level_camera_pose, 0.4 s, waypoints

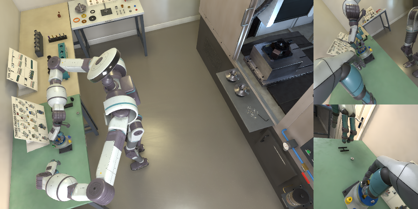R -850 1648 727, 1 100 -1, -68 0 -73, 7, tips 16 38 153, 27 75 155, 9 56 88. L -781 1612 466, -1 100 0, 34 0 -94, 108, tips 22 6 153, 30 -122 155, 6 -122 155. Base. Camera 1805, -4 84 53, 100 5 0
R288912432501600499432500427007t500500500i500500500m500500500 L305903367499600500534500406108t500500500i500500500m500500500 B500500500

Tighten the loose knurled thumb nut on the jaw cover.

R288912432501600500432500427014t505494500i497505500m500500499
